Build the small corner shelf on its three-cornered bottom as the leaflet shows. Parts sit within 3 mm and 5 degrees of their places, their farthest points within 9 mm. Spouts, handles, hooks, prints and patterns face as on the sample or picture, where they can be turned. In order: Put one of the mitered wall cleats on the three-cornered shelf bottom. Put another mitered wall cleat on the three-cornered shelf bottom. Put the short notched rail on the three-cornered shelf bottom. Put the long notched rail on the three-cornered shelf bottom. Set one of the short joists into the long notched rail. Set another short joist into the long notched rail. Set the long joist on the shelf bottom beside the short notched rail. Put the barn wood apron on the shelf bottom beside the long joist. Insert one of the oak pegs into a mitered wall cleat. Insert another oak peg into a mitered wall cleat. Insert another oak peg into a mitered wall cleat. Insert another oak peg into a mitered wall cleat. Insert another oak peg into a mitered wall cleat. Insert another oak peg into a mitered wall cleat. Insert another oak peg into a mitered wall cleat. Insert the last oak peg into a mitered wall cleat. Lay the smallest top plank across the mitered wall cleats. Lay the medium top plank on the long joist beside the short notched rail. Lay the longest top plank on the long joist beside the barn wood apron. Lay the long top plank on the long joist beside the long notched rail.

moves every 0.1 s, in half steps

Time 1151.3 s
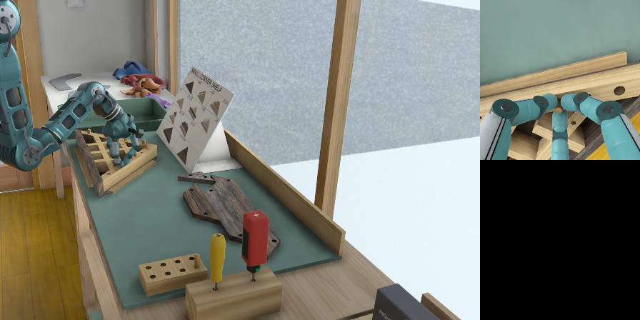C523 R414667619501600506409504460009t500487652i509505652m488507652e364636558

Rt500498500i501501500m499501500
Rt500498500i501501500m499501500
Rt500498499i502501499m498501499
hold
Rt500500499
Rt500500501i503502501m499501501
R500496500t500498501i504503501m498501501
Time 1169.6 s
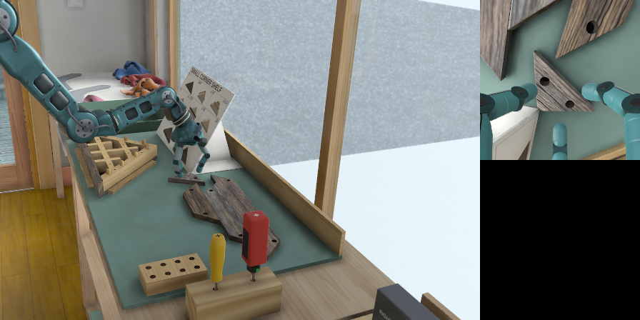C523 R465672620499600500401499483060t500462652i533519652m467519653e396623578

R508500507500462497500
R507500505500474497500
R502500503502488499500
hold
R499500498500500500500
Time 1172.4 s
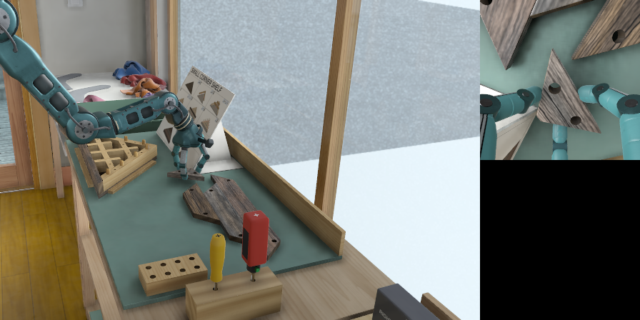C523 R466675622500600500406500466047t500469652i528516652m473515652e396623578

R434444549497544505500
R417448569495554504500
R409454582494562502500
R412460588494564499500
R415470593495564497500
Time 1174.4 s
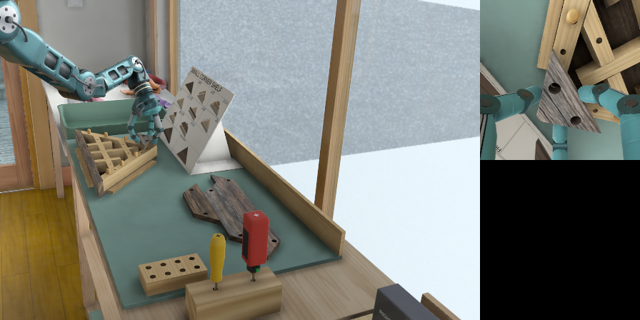C523 R427663662499600501419499559047t500469652i528516652m473515652e386604611

R500520500
R499522498
hold
hold
R500510500
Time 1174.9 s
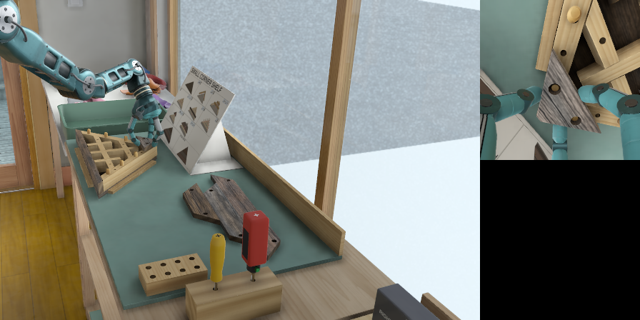C523 R427666662500600501419499559046t500469652i528516652m473515652e386604612

hold
hold
R500504500
R500500500t500508498i489493496m511494496
R500500500t500503499i496498499m504498499
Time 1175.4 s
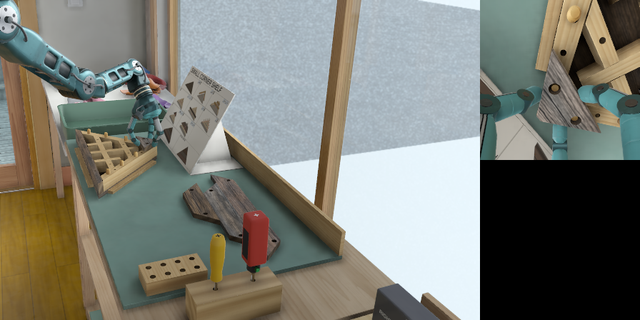C523 R427666662499600501419499559047t500469652i528516652m473515652e386604612

R500500500t500499500i501500500m499500500
Rt500499500
Rt500498500i501501500m499501500
Rt500498500i502501500m498501500
Rt500497500i502501500
Rt500499500
R500496500t500499500m498501500
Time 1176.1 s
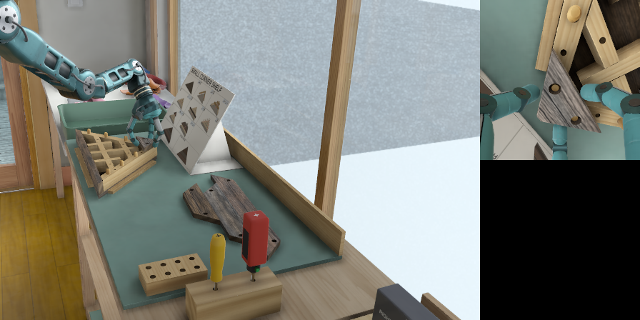C523 R427666662499600501419499559054t500465652i531518652m470517653e386604612

R500482500t500499500m498501500
R503468500
R516466508502500496500
R531474514501500492500
R534496514501500492500
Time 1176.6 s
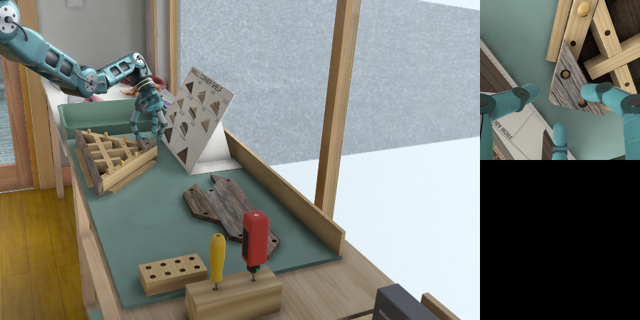C523 R431659664503600502419501559057t500464652i532518652m468518653e387602613

R525516509502500493500t500499500
R511526504
R503522500
R500516500
hold
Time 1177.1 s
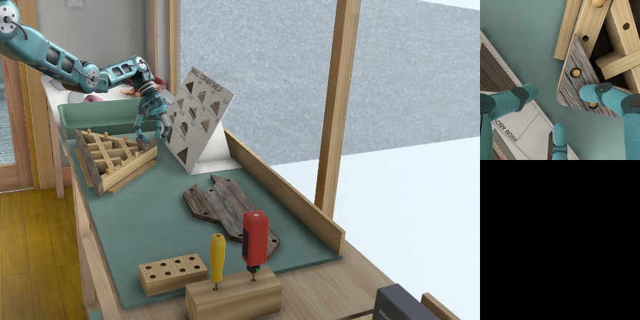C523 R434663665505600503419502559056t500463652i530517651m468518653e389600614

Ri503501502
hold
R500508500i503502503
R499504498
R497502500500500500500i503502503
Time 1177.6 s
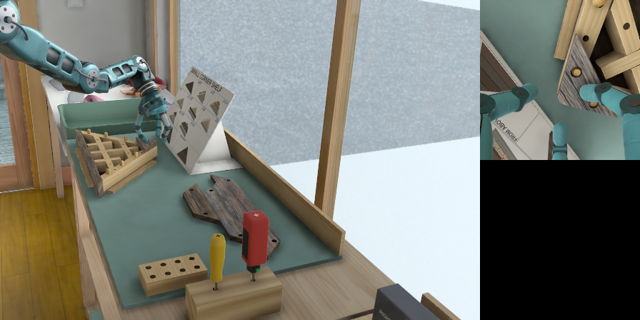C523 R434662665505600503419502559056t500463652i530518652m468518653e389600614

R498500501i504502502
R500498500
R500484497i504502501
R507472492500498500500
R529476469497490500500i500500499
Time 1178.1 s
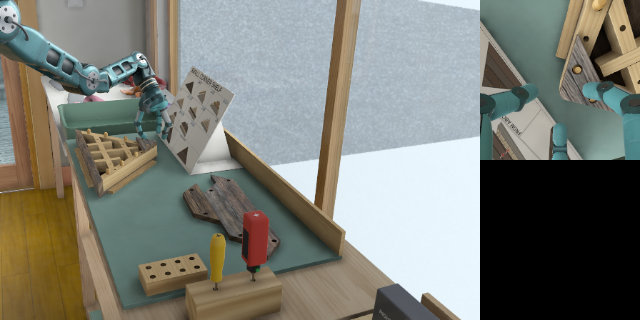C523 R434659664505600503419502559059t500463652i534520654m468518653e389601613

R554496439494482499500i498499499
R571514416493474498500
R578522405492472496500t500502500i496498499m502499500
R581522400491470495500i496498499m504498499
R581518400491470495500t500506499i491495498m509495498
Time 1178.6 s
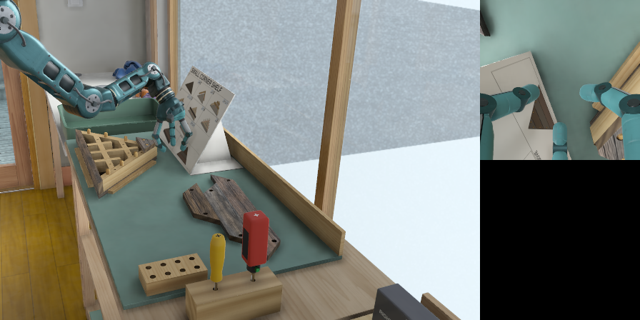C523 R454662641507600497407508537053t500464652i530517652m470517652e393613599

R580516398492470493500t500500501i499499500m501499500
R579518397492470493500t500504499i494497498m505497498
R576518396492470493500t500499501i503502501m496502501
R576516396492470493500
R576516396492470493500
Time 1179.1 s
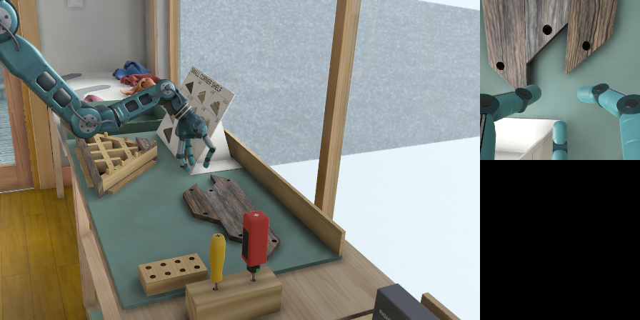C523 R474666614513599493402514510050t500466653i529516652m471517652e397621582

R575516398491470492500
R569516404491472492500
R561512416493476491500
R544510437494482492500
R529506456496488495500
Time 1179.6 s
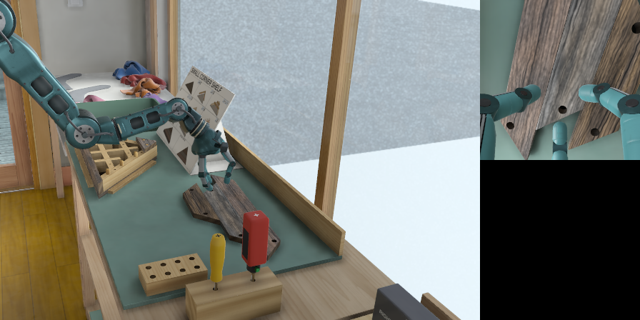C523 R488670594521597490402520490052t500466653i529517653m470517652e400624570

R515502478
R505500493499498498500
hold
hold
R500514500
